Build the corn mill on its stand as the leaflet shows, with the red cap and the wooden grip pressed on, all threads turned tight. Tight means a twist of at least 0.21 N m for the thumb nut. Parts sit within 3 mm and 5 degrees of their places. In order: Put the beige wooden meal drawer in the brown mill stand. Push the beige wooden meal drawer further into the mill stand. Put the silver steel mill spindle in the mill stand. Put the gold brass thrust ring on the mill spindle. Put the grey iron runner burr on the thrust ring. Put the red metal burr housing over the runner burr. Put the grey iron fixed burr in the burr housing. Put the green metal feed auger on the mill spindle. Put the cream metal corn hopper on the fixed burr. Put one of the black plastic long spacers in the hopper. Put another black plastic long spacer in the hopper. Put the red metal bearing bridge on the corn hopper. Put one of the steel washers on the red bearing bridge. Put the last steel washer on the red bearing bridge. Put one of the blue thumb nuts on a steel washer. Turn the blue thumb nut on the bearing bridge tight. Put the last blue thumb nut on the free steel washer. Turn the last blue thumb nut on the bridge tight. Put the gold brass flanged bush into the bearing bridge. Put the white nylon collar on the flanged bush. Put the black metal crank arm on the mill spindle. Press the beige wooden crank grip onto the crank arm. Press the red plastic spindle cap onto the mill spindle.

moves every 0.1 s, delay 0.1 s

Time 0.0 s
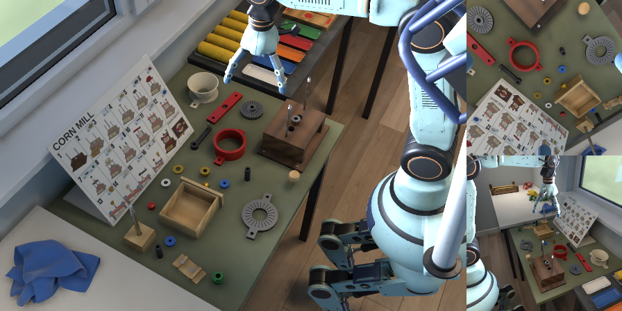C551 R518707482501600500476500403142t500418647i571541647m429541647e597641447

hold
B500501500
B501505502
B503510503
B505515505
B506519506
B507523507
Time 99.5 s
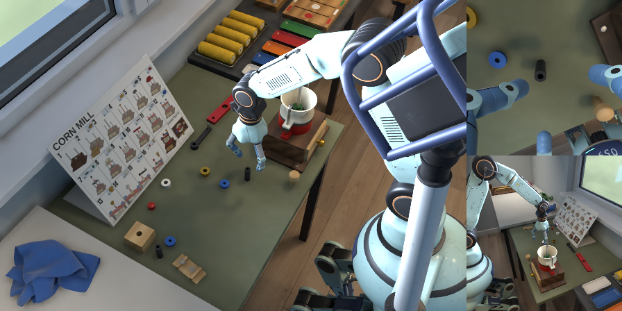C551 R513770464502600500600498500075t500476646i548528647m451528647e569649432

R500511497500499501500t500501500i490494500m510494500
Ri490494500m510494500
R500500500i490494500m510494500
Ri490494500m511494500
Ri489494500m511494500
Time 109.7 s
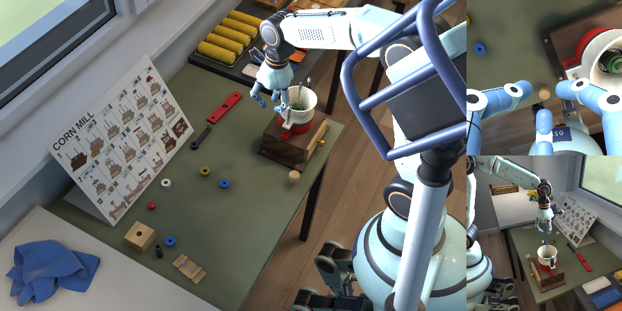C551 R529736484499600502599500515028t500478646i519511646m481511646e585641425

R461519458499494501500
R460519457499494501500
R460519456499493500500
R461518458499493500500
R460518457499494501500
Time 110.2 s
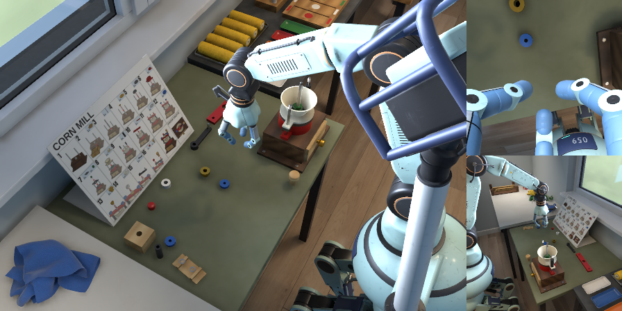C551 R507746460500600501596499527028t500478646i519511646m481511646e575644425

R460519456499494501500
R460519457499494500500
R460519457499494500500
R460518458499494501500
R460519457499494501500
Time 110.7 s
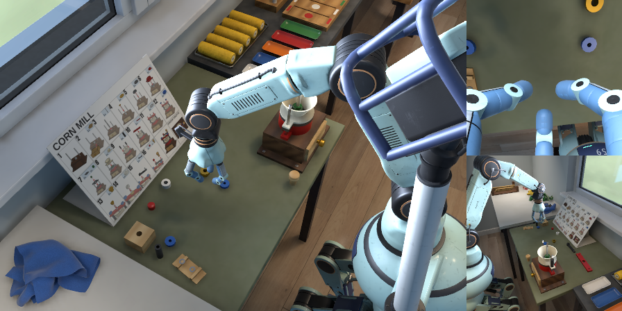C551 R484756434501600501592499539028t500478646i519511646m481511646e559652422

R461519457499495500500
R460519457499495500500
R461518459500496501500
R465518462500497501500
R470519468499497501500
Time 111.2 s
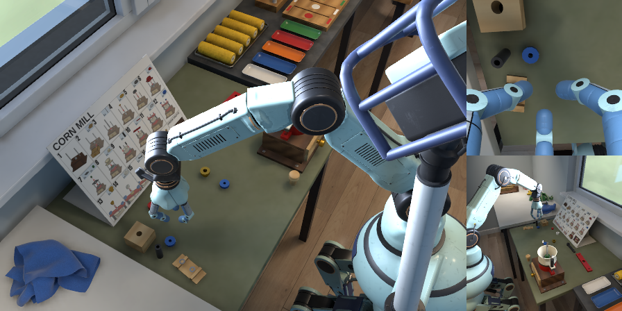C551 R463766410502600501588498548028t500478646i519511646m481511646e540667413

R479519478499498501500
R489516489
R495509496
hold
hold
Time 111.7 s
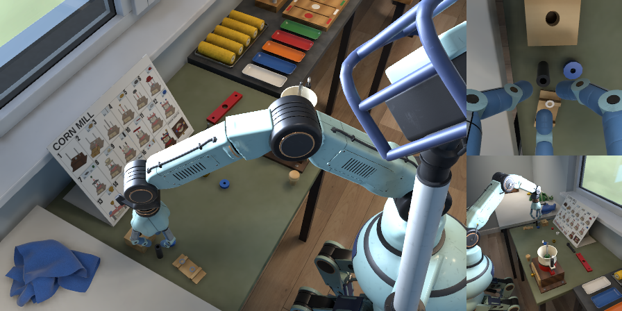C551 R453774399501600501586499550028t500478646i519511646m481511646e531678408

R500500500
R500502500500499500500
R500508500
R500515500
R500519500
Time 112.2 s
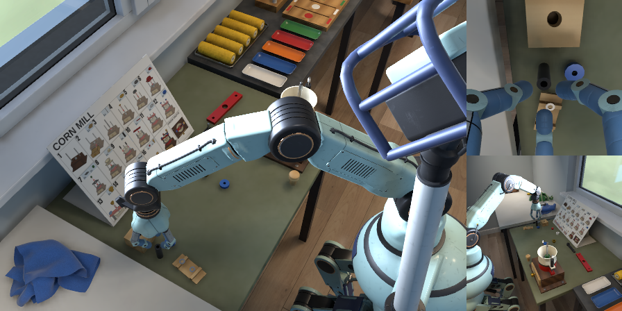C551 R453777399501600500586499551028t500478646i519511646m481511646e531678408

R501520500
R500515500500499501500
R500510500
R500505500500500500500
R500502500
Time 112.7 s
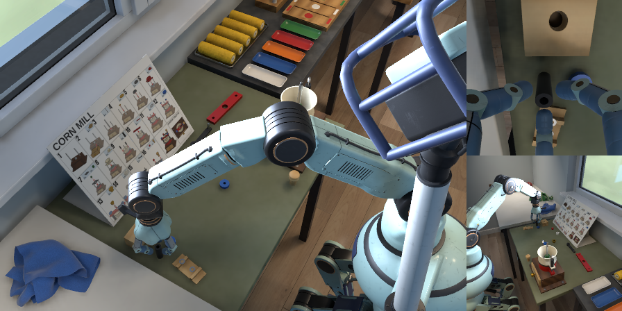C551 R453785399500600500586499552028t500478646i519511646m481511646e529682408

hold
Rt500504500i497498500m503498500
hold
Rt500504500
Rt500504500i497498500m503498500
Rt500504500i497498500m503498500
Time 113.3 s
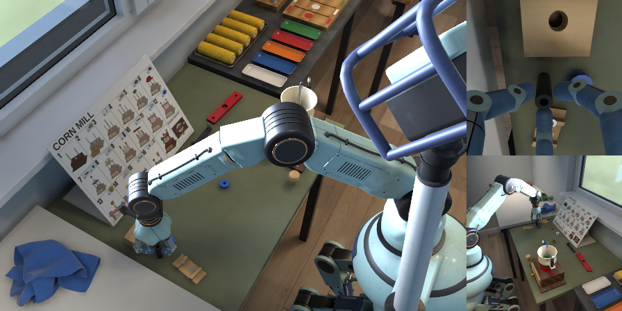C551 R453785399501600500586499552021t500482646i516510646m483510646e529682408

Rt500504500i497498500m503498500
Rt500504500i496498500m504498500
Rt500499500i501500500m501499500
Rt500504498i494497497m505497497
Rt500509495i488493493m511494493
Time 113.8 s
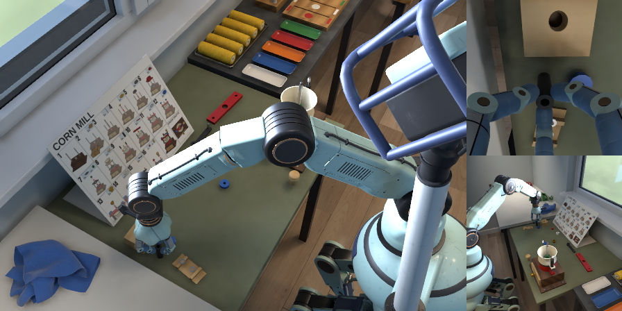C551 R453785399501600500586499552015t500486647i514508647m486508647e529682408

Rt500511494i486492492m513493492
Rt500508496i490494495m509495495
hold
Rt500508496i490494494m509494495
Ri489494494
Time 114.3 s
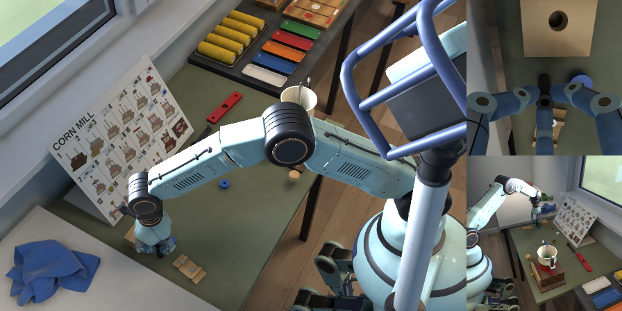C551 R453785399501600500586499552012t500487646i513507646m488507645e529682408

R500498500t500509496i489493494
R501486501m510494495
R504473504i488493494
R517467516t500510495i488493493m510493494
R530467529m511493494
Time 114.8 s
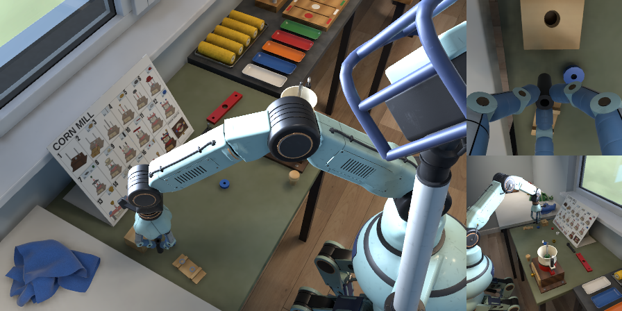C551 R455777401500600500586499552012t500486646i513507646m488507645e531679408

R537469538t500511495i487492492m512492493
R540474540t500512494i486491491m513492492
R542476541i486491492
R542477541
R541477541501500500500
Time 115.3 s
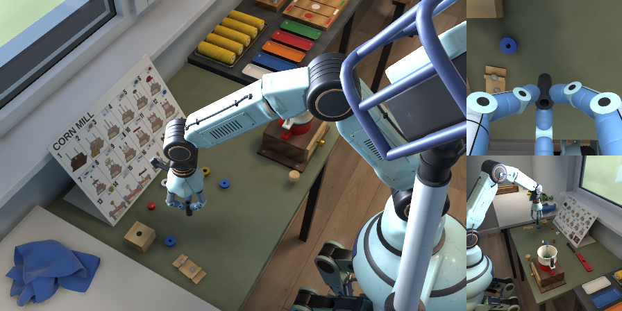C551 R475762422500600500586500552012t500487646i512507645m488507645e549659418

R541477540
R542476541
R541477541
R542476541
R542476541501501499500
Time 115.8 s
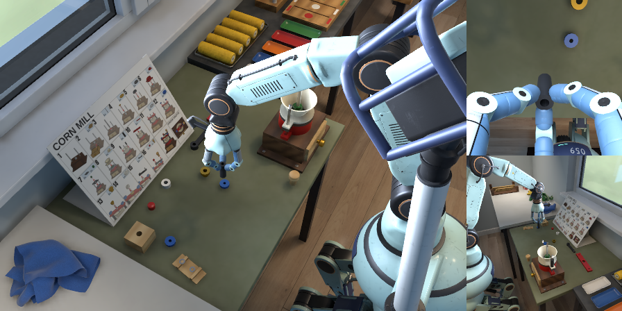C551 R498749444499600500586501552012t500487646i512507646m488507645e570646423

R541477541
R541477540501500499500
R541476541
R542476541
R542476542
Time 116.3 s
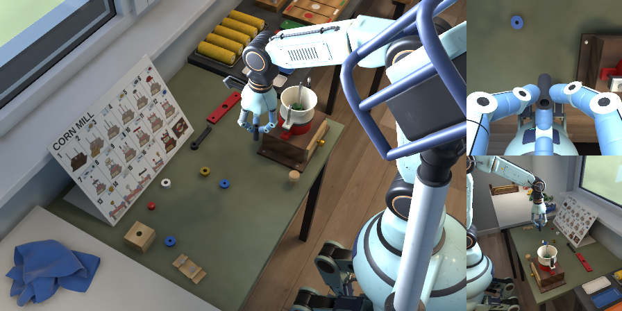C551 R520736466499600501586501551012t500487646i512507646m488507645e586640422

R540477541501500499500
R537480538
R533485532i487490492m513492493
R524494525
R515503516
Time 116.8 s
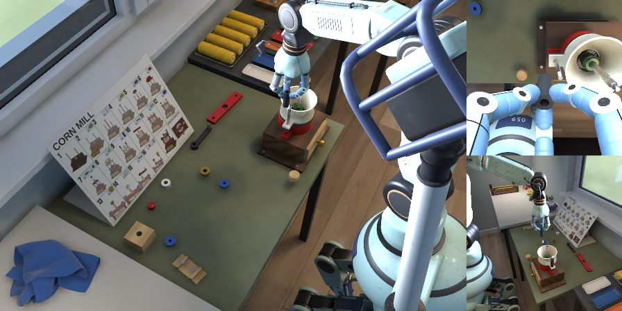C551 R540726486498600501586501551012t500487646i512507646m488507645e592639420

R507504508
hold
hold
hold
R500502500
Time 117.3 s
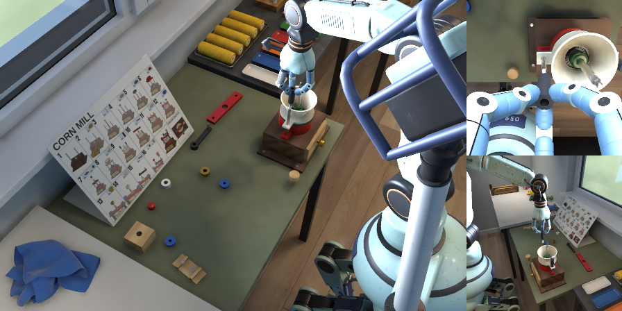C551 R542727488499600501586500551012t500487646i513507646m488507645e591639421

R500503500
R500504500
R499505500499500500500
R499505500
R500504500
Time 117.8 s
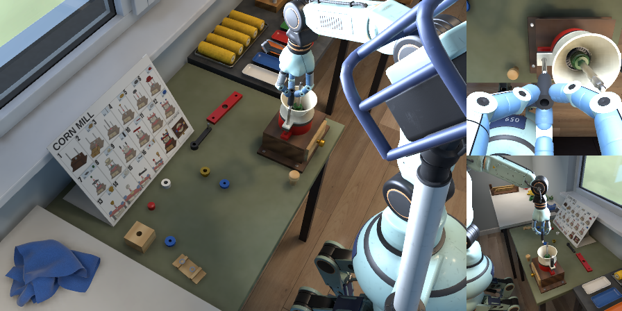C551 R542729488499600500586500551012t500487646i513507646m488507645e591639422

R501504500
R500504500m512491493
R500503500
hold
R500500500
